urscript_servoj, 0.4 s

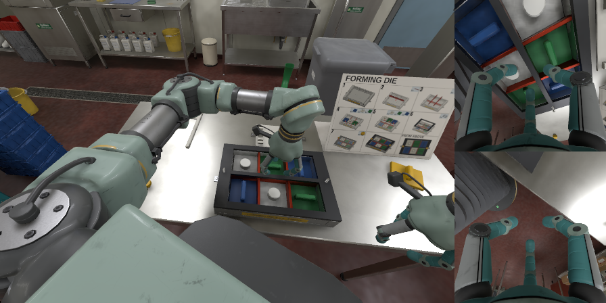R joints 114 49 -115 131 -109 89 -66, 372 -211 172, 0 -1 -100, 47 -88 1, 48, tips 0 -32 146, 28 16 147, -28 16 147. L joints 79 24 -81 107 -142 121 67, 459 84 115, 3 2 -100, 88 47 3, 51, tips 0 33 147, 29 -17 147, -29 -16 147. Torso joints 439. Base. Head 31 50. Camera 90 49 591, 55 33 -77, 51 -86 0
servoj([1.9863, 0.8578, -2.0153, 2.2938, -1.9055, 1.5521, -1.1583]) # right
rq_move(169) # right
set_thumb([0.000, -0.032, 0.146]) # right
set_index([0.028, 0.016, 0.147]) # right
set_middle([-0.028, 0.016, 0.147]) # right
servoj([1.3820, 0.4276, -1.4187, 1.8735, -2.4751, 2.1182, 1.1777]) # left
rq_move(164) # left
set_thumb([0.000, 0.033, 0.147]) # left
set_index([0.029, -0.017, 0.147]) # left
set_middle([-0.029, -0.016, 0.147]) # left
set_torso([0.439])
set_base([0.000, 0.000, 0.0000])
set_head([0.5389, 0.8681])

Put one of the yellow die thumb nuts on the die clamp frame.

servoj([1.9849, 0.8443, -2.0104, 2.2931, -1.9033, 1.5540, -1.1457]) # right
set_index([0.027, 0.016, 0.146]) # right
servoj([1.3794, 0.4388, -1.4158, 1.8803, -2.4734, 2.1144, 1.1742]) # left
set_middle([-0.029, -0.016, 0.146]) # left
set_base([0.020, -0.087, 0.1609])
set_head([0.5357, 0.8682])
